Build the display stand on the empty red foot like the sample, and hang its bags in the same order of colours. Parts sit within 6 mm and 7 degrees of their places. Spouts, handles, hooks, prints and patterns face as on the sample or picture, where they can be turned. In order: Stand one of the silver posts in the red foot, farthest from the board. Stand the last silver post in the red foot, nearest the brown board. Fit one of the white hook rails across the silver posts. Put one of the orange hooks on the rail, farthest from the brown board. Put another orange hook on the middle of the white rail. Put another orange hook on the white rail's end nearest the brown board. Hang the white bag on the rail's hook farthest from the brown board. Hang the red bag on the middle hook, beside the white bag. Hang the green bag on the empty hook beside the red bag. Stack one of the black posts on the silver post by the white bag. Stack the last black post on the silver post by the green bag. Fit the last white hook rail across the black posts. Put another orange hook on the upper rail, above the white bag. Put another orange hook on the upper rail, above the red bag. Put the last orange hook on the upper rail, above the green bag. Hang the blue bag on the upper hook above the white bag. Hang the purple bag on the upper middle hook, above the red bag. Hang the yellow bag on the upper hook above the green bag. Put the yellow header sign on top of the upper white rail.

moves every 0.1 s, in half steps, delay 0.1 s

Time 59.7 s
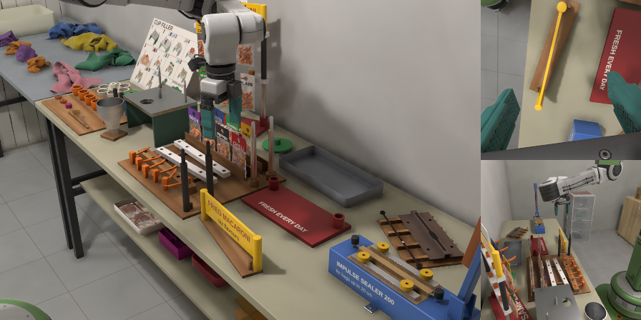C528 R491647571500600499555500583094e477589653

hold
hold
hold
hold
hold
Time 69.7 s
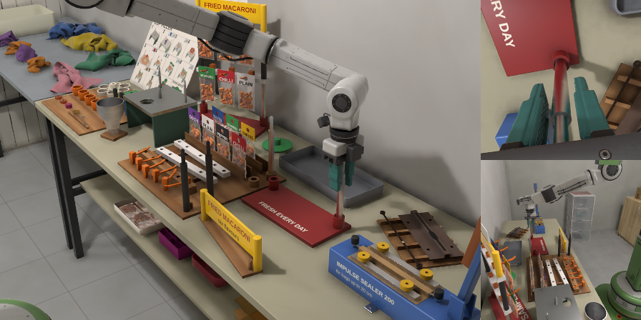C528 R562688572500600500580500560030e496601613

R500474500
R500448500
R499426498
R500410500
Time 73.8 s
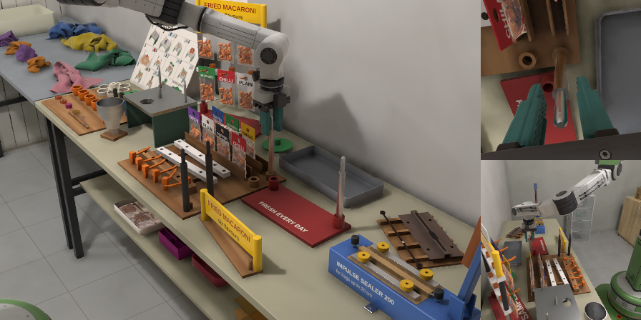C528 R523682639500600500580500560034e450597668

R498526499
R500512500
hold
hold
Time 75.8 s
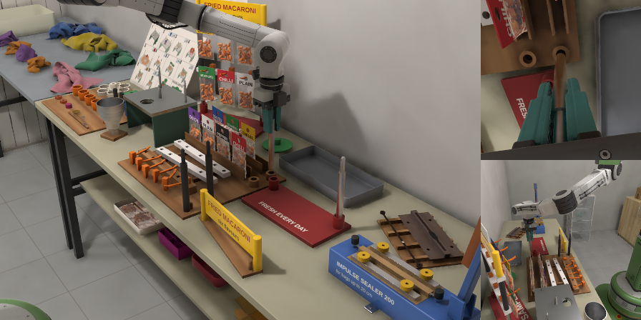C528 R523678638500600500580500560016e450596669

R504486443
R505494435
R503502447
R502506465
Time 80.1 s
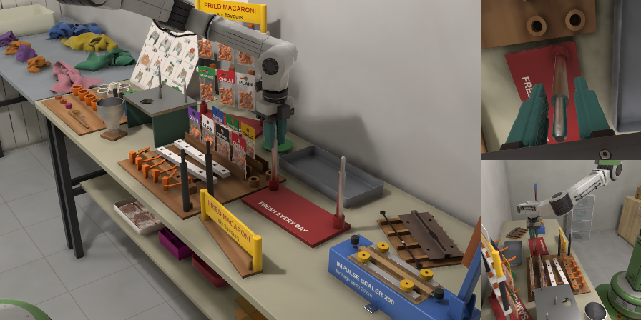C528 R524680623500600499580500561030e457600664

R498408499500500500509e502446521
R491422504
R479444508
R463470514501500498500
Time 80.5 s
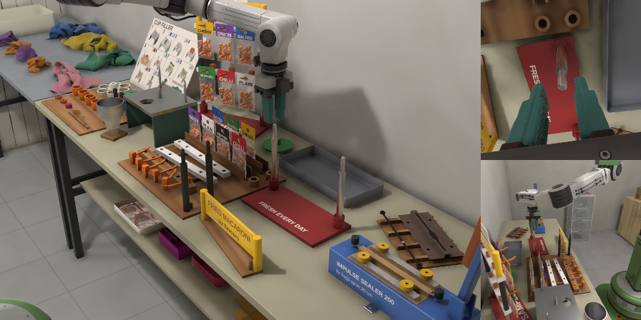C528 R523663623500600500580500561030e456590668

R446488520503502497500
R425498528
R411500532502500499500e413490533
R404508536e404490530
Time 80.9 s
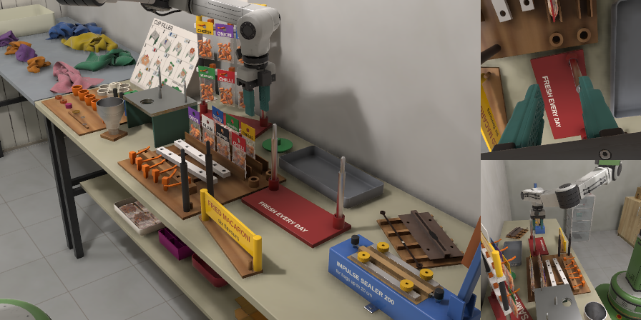C528 R510660628502600501580498560039e445587674

R404518536501500498500e398496522
R411536541501502498500
R420552545502502499500
R432566549
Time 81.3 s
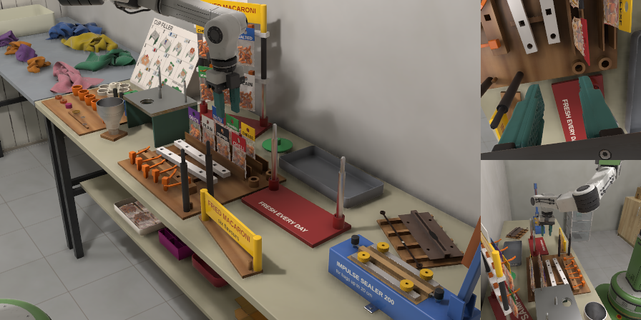C528 R490666636504600502580495559039e423587679

R441572552502500499500
R450576556
R455576560
R461578562501500498500
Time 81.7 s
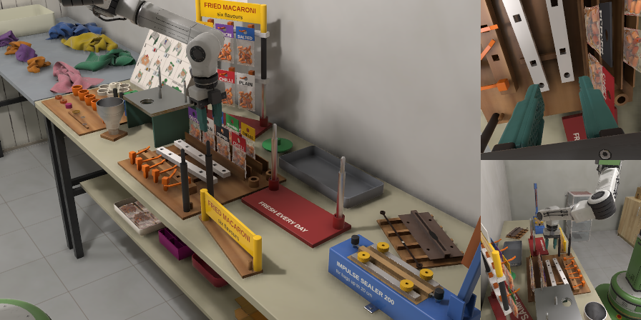C528 R478681648505600503580494559039e407591678

R465578563
R468574559503502497500e474520488
R472568552e482516491
R479550536502500499500
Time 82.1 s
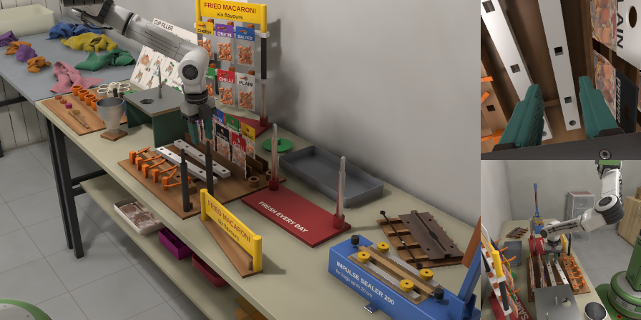C528 R471698661507600504581492558039e399596675

R487528521
R495512511
R498504506501500498500
R499502502
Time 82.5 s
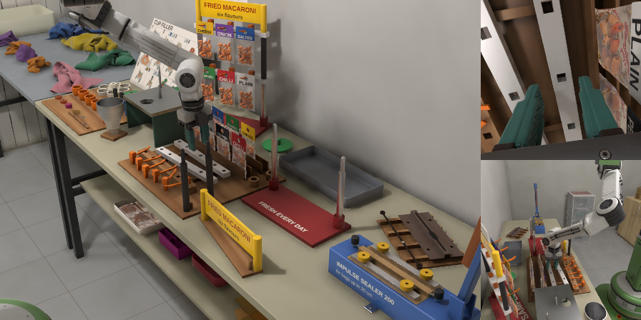C528 R469704665507600505581491559039e397598674

hold
hold
hold
R500508500
R502520501
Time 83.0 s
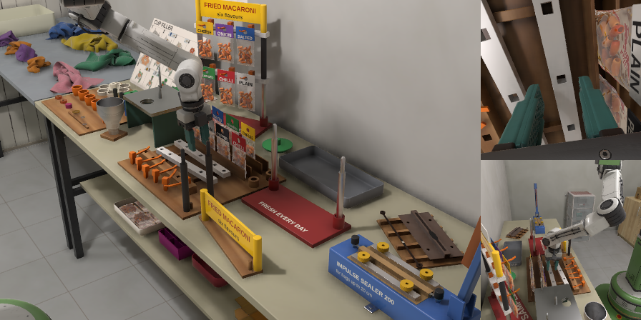C528 R469704665508600505581491559039e397598673

R504536501
R503546503
R501540502
R502528501
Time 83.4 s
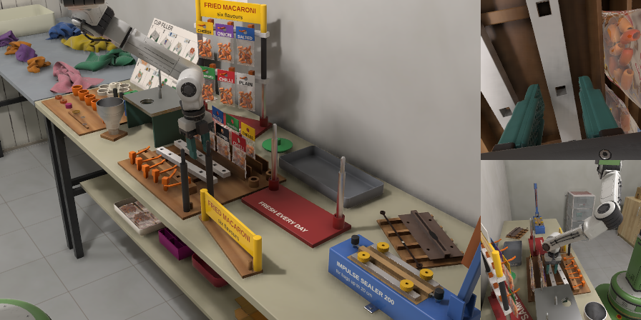C528 R469712666508600505581491559039e399603672

R502514501
hold
hold
R500498500502500501461
hold
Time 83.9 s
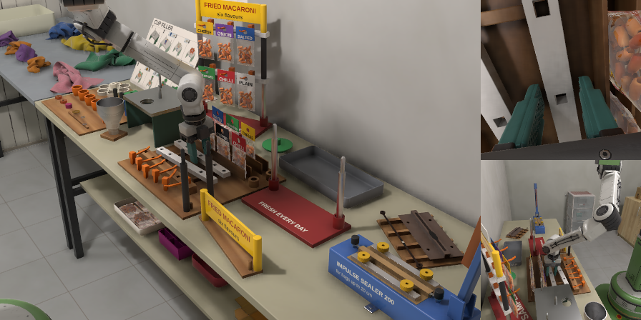C528 R469715666508600505581491559039e400605671

hold
hold
hold
hold
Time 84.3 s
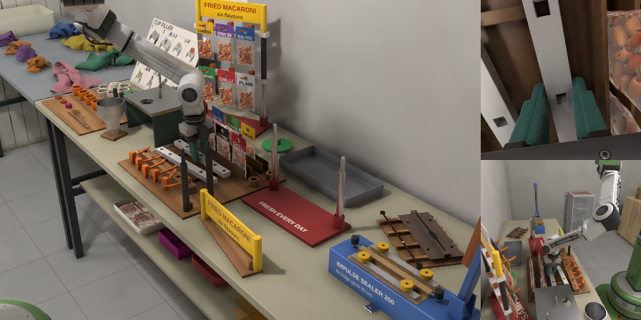C528 R470715666507600506581491558026e400605671

hold
hold
R500488500
R501472498
R506446493
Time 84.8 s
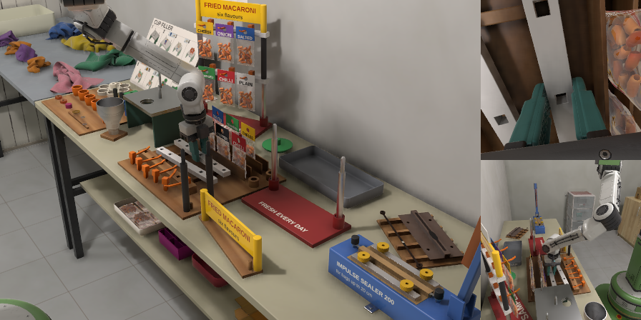C528 R470713666507600506581491558026e400605671

R515424486498500501500
R528412475
R538410463
R547414453499500502500
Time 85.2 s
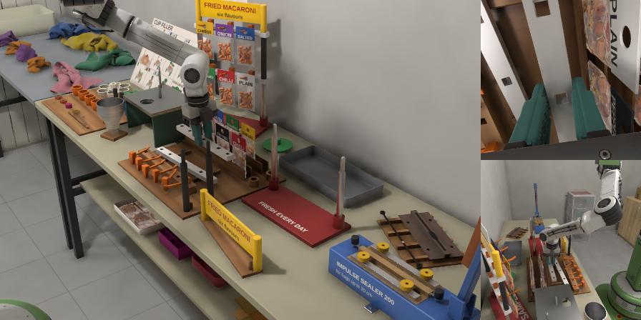C528 R474697662507600505581491559026e399597674

R552418451e553468518
R557422448498500501500
R557422448498500501500
R558424446
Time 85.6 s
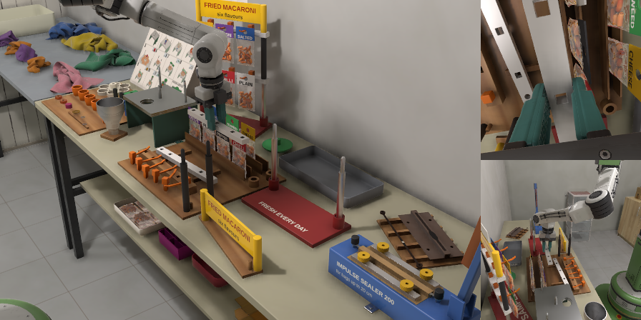C528 R485680651506600504581493559026e409591678

R558428444499498502500
R564438439499498502500
R569450435498500501500e592488492
R575468430498500501500e601496482
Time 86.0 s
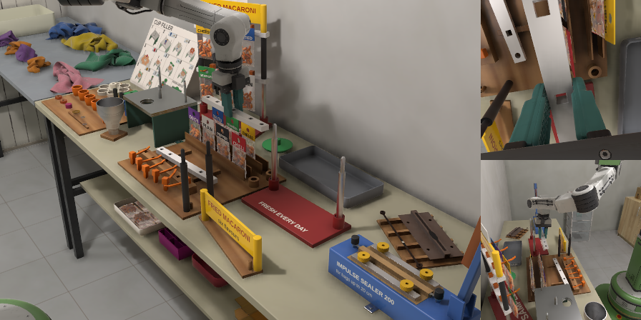C528 R498665639504600504580494559026e424587679

R577484429e604506472
R578496427499500502500e604512464
R580498427499500502500e600516456
R580498427498498501500e596512451
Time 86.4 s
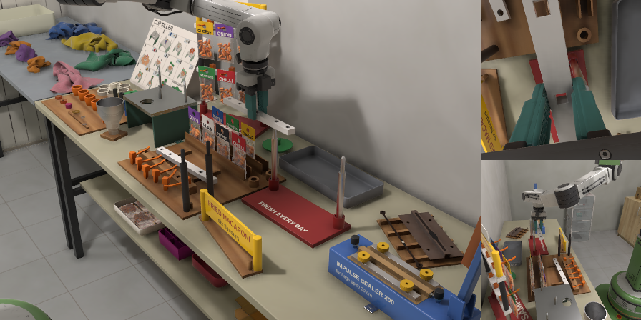C528 R515662624503600503580496560026e446587673

R578500425e593508446
R578500427
R577498429499500502500
R569498437
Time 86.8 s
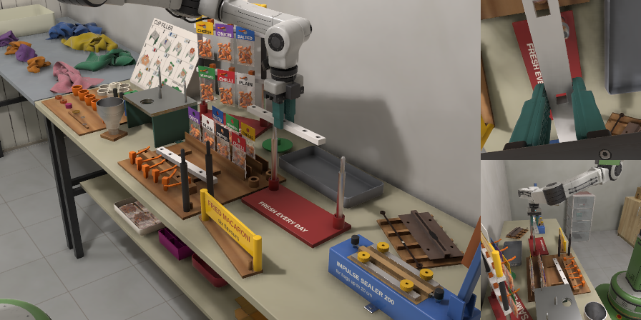C528 R532663608501600502580498560026e467590662

R555498447498500501500
R537498465
R523498480
R512498489
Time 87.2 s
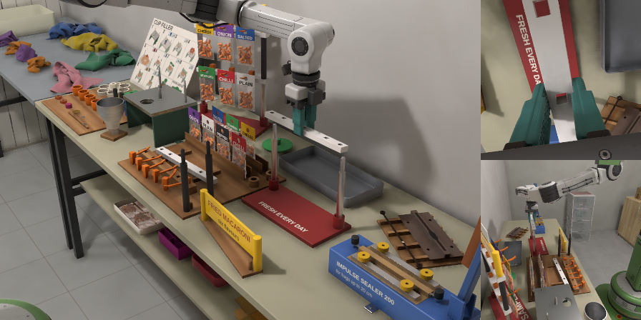C528 R542662598500600501580500560026e479591651

hold
hold
hold
R500500500
Re502494501
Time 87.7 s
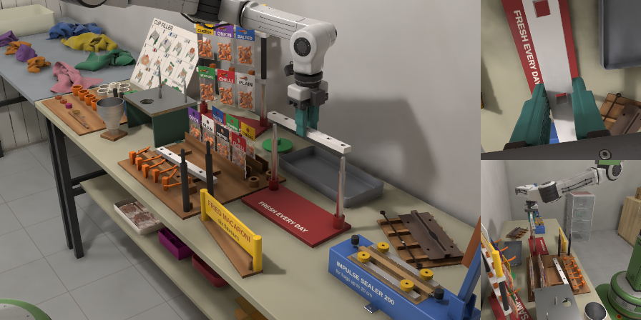C528 R543662597500600500580500560026e480591649

R500506500
R500510500500498500500
R498516499
R498520499
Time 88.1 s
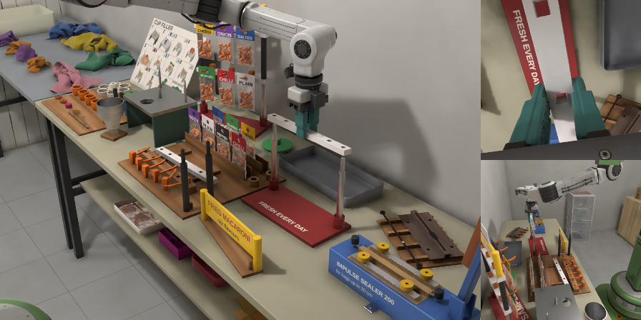C528 R543664597500600500579500561026e480591649

R500520500
R500516500
hold
hold
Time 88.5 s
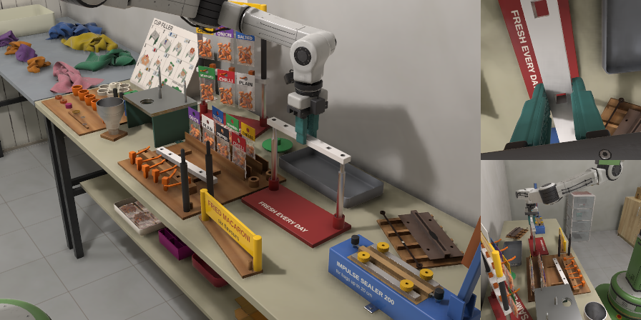C528 R543668597500600501579500561025e480593648

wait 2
R500500500500502500500
R502502501501502498500
R502504501497502497500
R500506500495500496500
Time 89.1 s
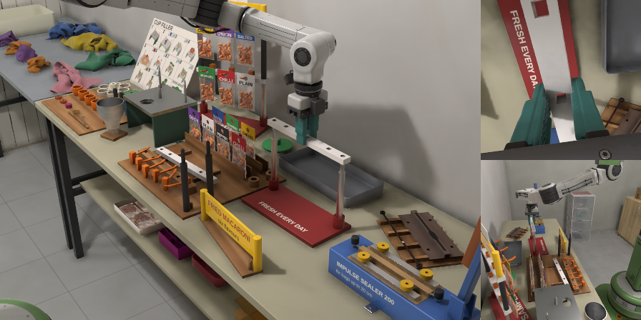C528 R543669597500600501580499561025e480594648

R498506499495500496500
R499506498495500496500
R500504500
hold
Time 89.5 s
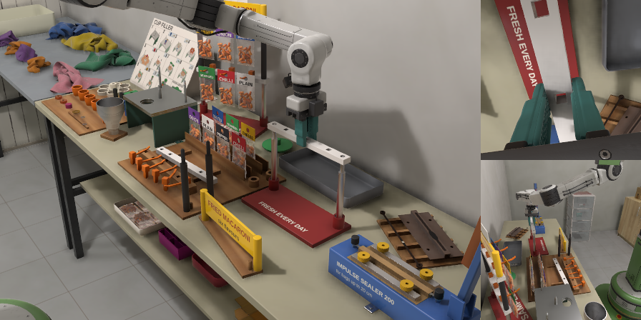C528 R543670597503600497580499561025e478595650

hold
hold
R500506500
R500514500
R498522499
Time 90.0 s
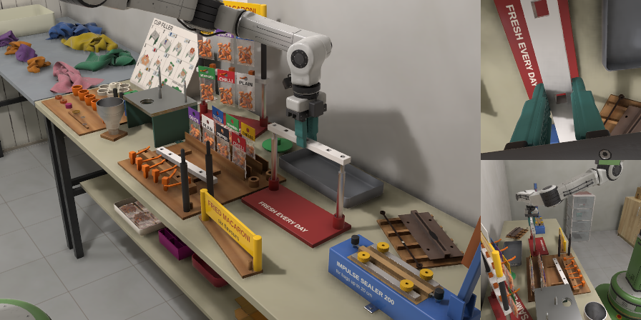C528 R543671598503600496580500561025e478596649

R499526498
R499526498e502508494
R500518500
R499508502
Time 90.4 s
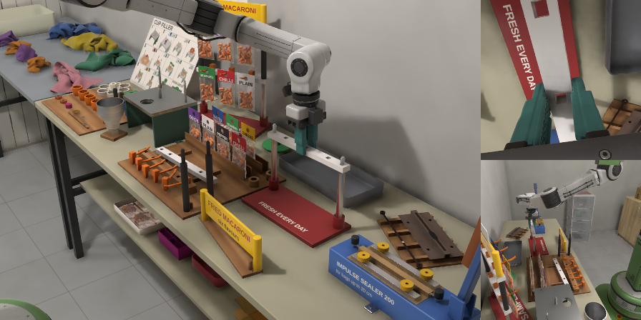C528 R543676597503600496580500561025e477599648

hold
hold
R500504500498500499513
hold
hold
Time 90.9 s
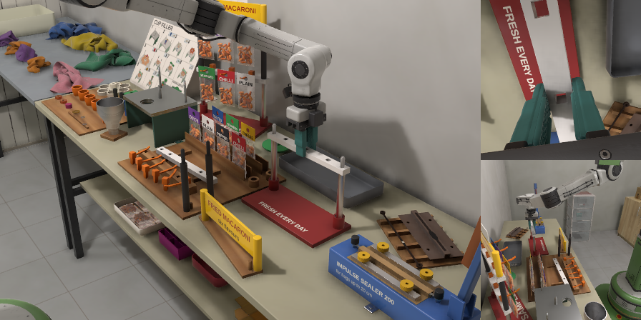C528 R543677597502600497579500561025e478598648

hold
hold
hold
R500492500
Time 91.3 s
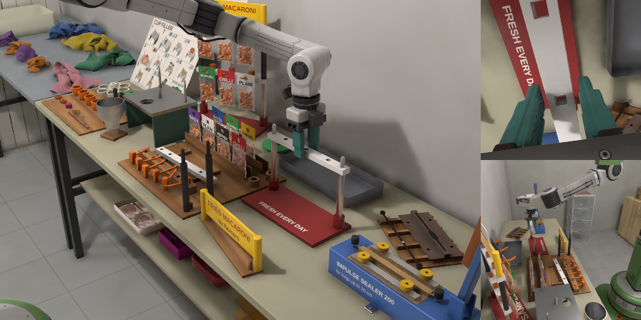C528 R543678597503600496579500561038e478599648

R500478500
R494464500500496500490
R484452504500488500500
R466456511500480500500
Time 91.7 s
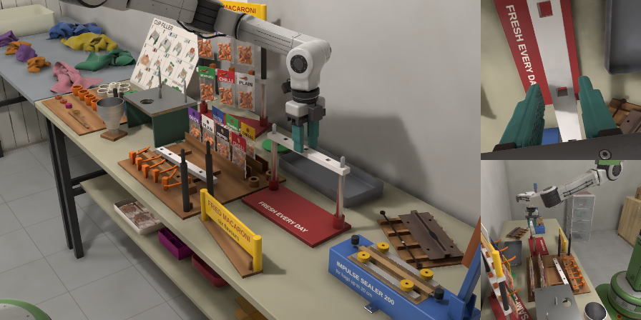C528 R542672598503600496578500563038e477597649

R445474517499470502500
R427492522499462504500e448502543
R419498526499460502500
R415498527501462502500
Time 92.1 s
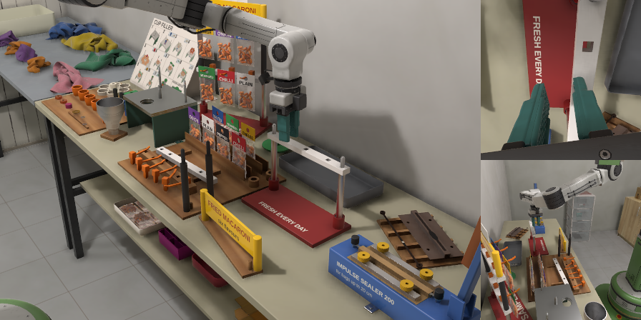C528 R530667602503600497561501579028e469596657

R415500527501462504500
R415500527499460504500
R415502527499460502500e423512534
R415500527501462502500
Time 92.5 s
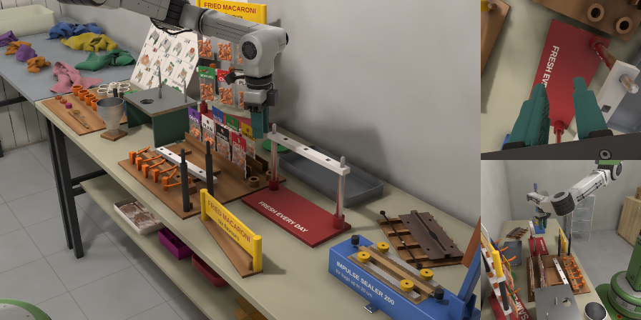C528 R512667608502600497536502593028e454599666

R415500527501462502500
R415500527499460502500
R415500527499460502500
R415500525501462502500
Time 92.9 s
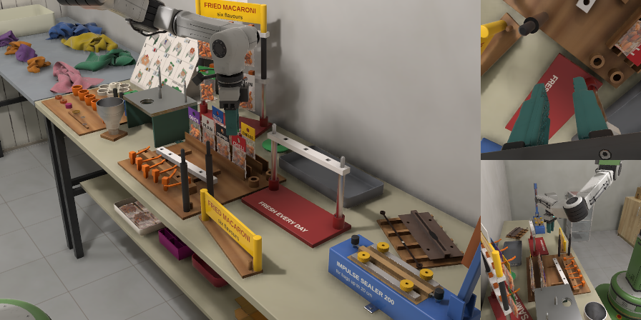C528 R494668614502600498507501600028e436601671

R415498525501462502500
R415502527499460502500e403498505
R415512527499460502500
R422530525501462502500
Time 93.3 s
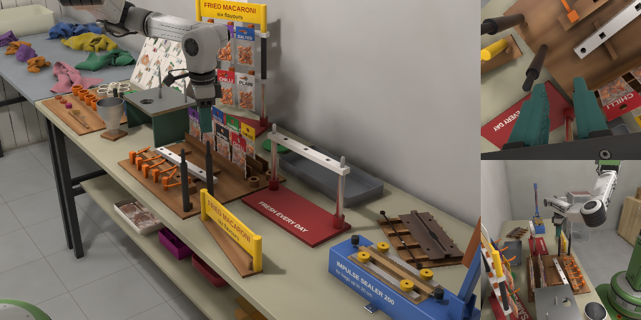C528 R475668619502600499478501598028e415603673

R433552522501462502500
R451578517499462502500
R472598511499464502500
R489602503501474502500
